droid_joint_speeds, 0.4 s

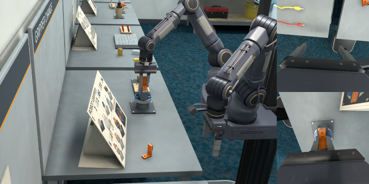R joints -11 36 4 95 -26 57 -60, 484 -129 154, 0 0 -100, 100 0 0, 21. L joints 14 9 -31 99 -11 60 -40, 322 502 207, 0 0 -100, 0 -100 0, 110. Torso joints 579. Base. Camera 734 1535 921, -12 -89 -43, -99 11 5

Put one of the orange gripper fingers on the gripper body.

[0.01, 0.03, -0.01, 0.01, -0.01, -0.04, 0.00, 1.00, 0.00, 0.00, 0.00, 0.00, 0.00, 0.00, 0.00, 0.00, 0.000, 0.000, 0.000, 0.000]
